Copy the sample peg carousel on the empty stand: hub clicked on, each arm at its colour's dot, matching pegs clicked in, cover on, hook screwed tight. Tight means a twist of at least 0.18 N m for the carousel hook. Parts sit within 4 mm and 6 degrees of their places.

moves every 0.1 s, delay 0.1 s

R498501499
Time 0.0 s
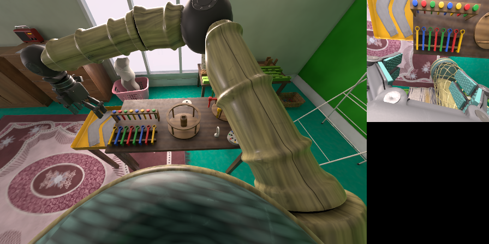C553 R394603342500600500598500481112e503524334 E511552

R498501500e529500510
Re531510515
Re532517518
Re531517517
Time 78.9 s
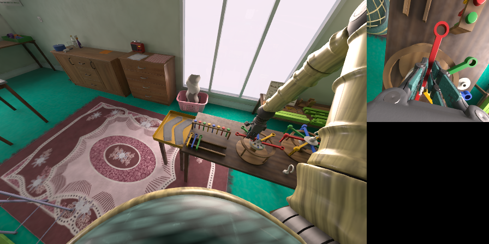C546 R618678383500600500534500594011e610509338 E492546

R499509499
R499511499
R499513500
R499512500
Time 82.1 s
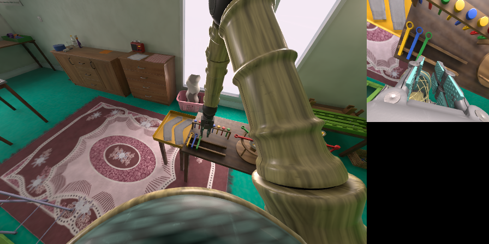C546 R536674388500600500597500478029e528503347 E492546

R483554501500509501500
R494554501
R500541500
R502526500
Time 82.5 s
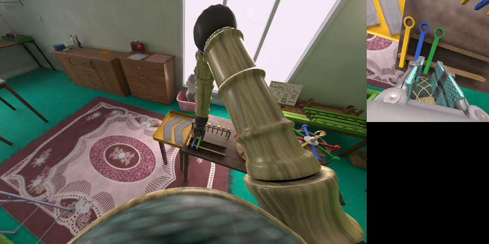C546 R528696388500600499594500466029e521521355 E492546

R501513500501500500500
R500507500
R501503500
hold
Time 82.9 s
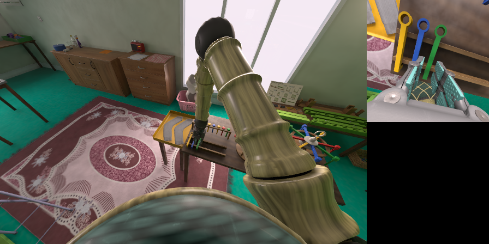C546 R529701388500600500594500466029e522527359 E492546

hold
R500501499
hold
R500505500
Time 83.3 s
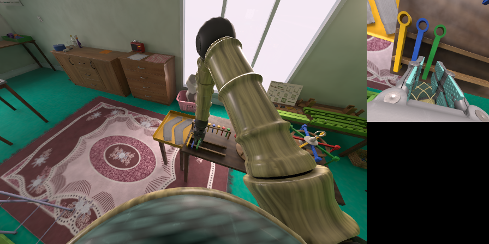C546 R529701388500600500594500466029e523527359 E492546

R501509500500501500500
R502512500
R501513500
R500511500
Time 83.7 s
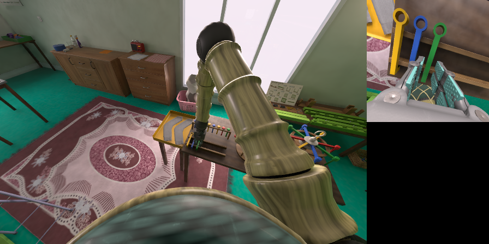C546 R530704388500600500594500465029e524530360 E492546

R499509500500500500472
R499505500
hold
hold
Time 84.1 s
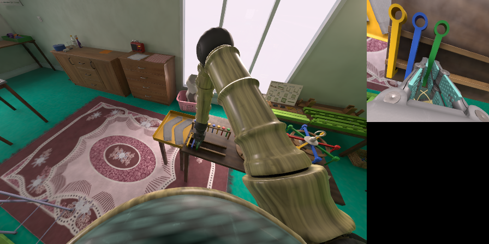C546 R529707388500600500594500465012e524533362 E492546

R500500500
R500493500
R500483499
R500468499e491468484
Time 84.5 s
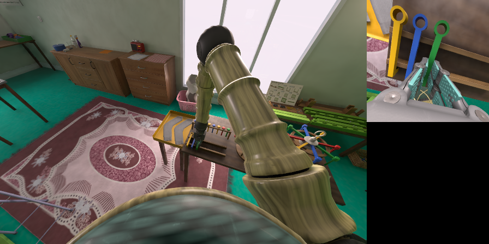C546 R529705388500600500594500465011e524532361 E492546

R500455500
R500447500
R504445499500502500500
R512447497499507500500
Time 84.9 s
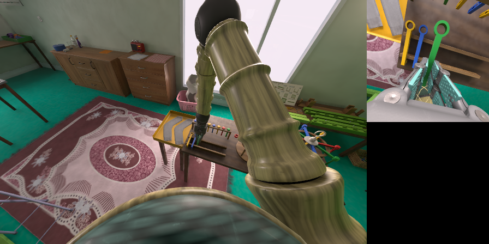C546 R530685388500600501594501465011e521516353 E492546

R523452495499513500500
R537466492499522500500
R549481489499530500500
R556493488500533500500e520490498
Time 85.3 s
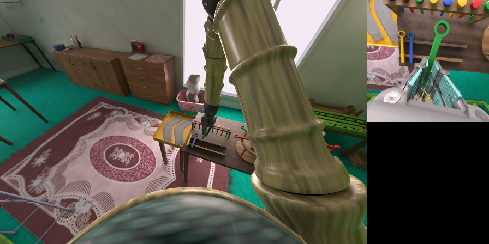C546 R542666385500600500582500442011e523500343 E492546

R558499488500534500500e522495502
R557501487500534500500e525498504
R557501486500535499500e524499504
R557501487500534499500
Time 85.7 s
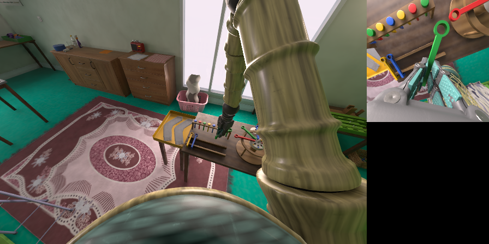C546 R566665379499600500542501409011e535498344 E492546

R557501487500534500500
R557501486500534500500
R557501486499534499500
R556501487499534499500
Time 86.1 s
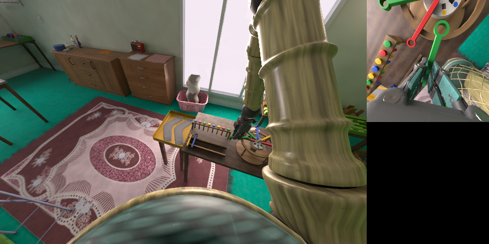C546 R591666374499600500491500400011e548499346 E492546

R555501488500534500500e516510507
R556501487500534500500e517511508
R556501487500534499500e517513508
R556501487500534499500e517514509
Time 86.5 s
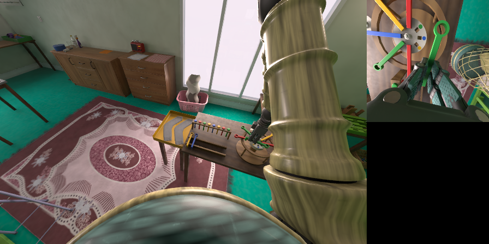C546 R613666369499600500448499415011e557504350 E492546

R554503487500533499500e520517509
R545513489500528499500e521522511
R535523492500521499500e522525511
R519525496500511499500e518519508
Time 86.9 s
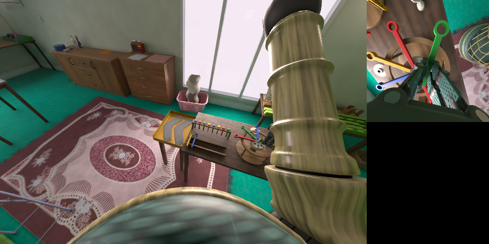C546 R638669363499600499412499452011e567512355 E492546

R506520498501504500500e512511504
R499512499e505504502
R498505499e501500500
R499503499e499500500
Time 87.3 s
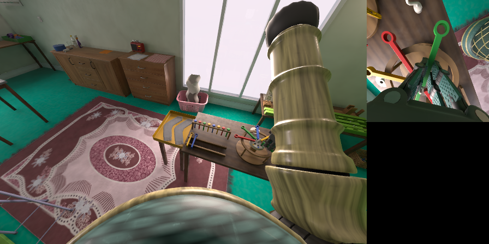C546 R641676362500600500409500458011e573520358 E492546

Re499499499
R499502501
hold
hold
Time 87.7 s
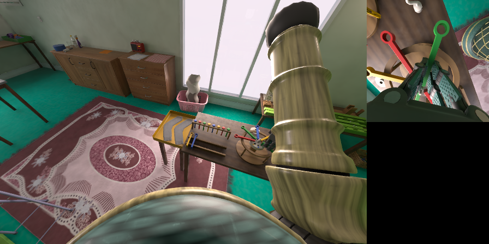C546 R641677363500600500409500458011e573520358 E492546

hold
R499503500
R499506501
R499508501
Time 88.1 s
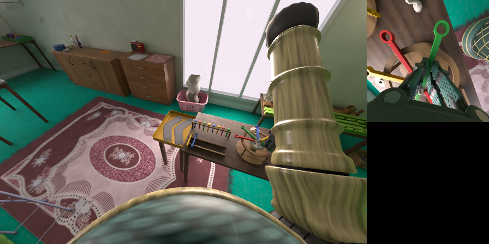C546 R641678363500600500409500458011e574520358 E492546

R500510500
R499512500500499500500
R499512500
R499510500
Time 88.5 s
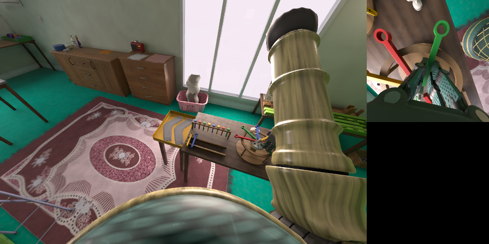C546 R641682363500600500409500458011e575523359 E492546

R498507500500500500500
R498505500
hold
hold
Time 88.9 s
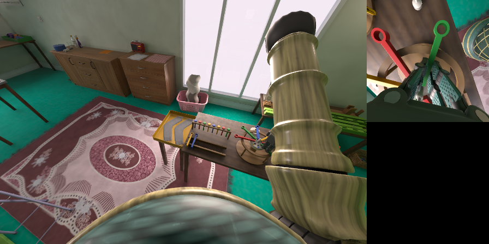C546 R641683363501600500409501458011e576524360 E492546

R499505500500500501513
hold
hold
hold
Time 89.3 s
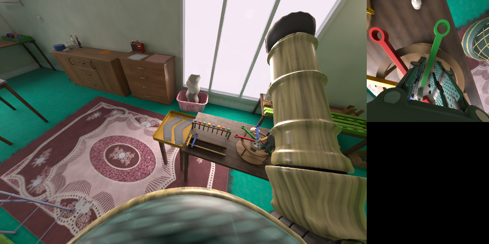C546 R641683363500600500409500458024e576525360 E492546

R500499500
R500491499
R498479500500499499500
R493466501500496499500
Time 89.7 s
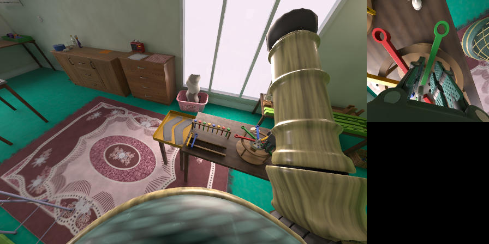C546 R641681362500600500409500458025e576523358 E492546

R479467504500489500504
R459483508500478500500e470475491
R446496512499470500500
R443501515499468500500
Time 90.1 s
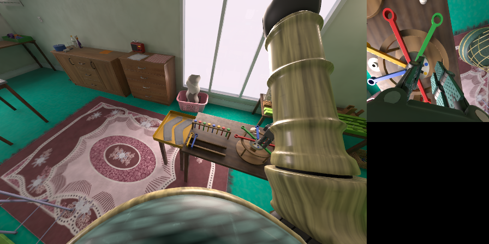C546 R628670366500600500422500437029e566513355 E492546

R442501514500468500500
R442500512500468500500
R441500513500468500500e470486491
R441501514500468500500e469490492
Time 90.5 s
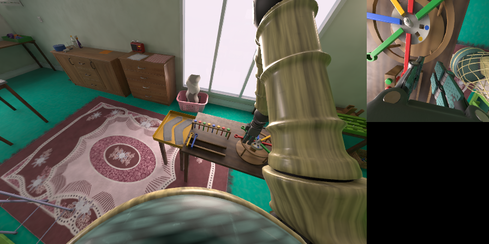C546 R603670372501600500461500408028e555506352 E492546

R441501514500468500500
R442501514500467501500
R442501513499467501500
R442501513500468500500
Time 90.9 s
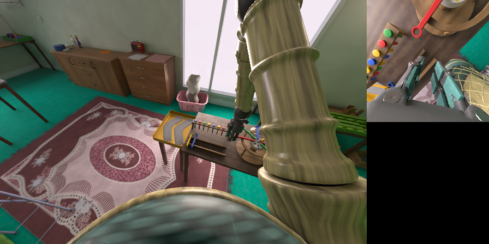C546 R578670378500600500510500401028e543502349 E492546

R442501513500468500500
R442501513500468501500
R442501513500468501500e464499491
R443501514500468500500e463501490
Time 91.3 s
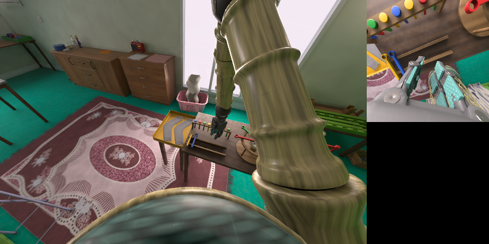C546 R552670383500600500556500417029e529502346 E492546

R442504513500469500500e468503492
R444509513500470500500
R452522511500473501500
R463539509500479501500
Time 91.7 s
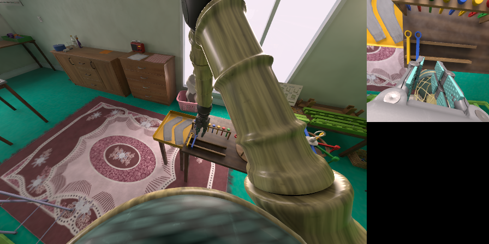C546 R528673389501600500587499452029e513505343 E492546

R477550506500487501500
R490554503
R498547500
R502533499
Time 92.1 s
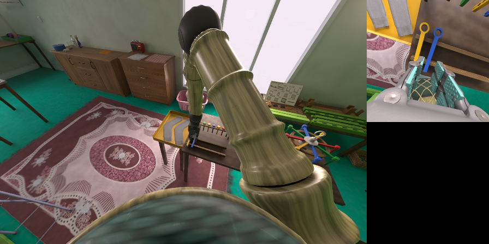C546 R519694391500600499594499467029e510521351 E492546

R502519499
R501509500
R501504500
R501502500
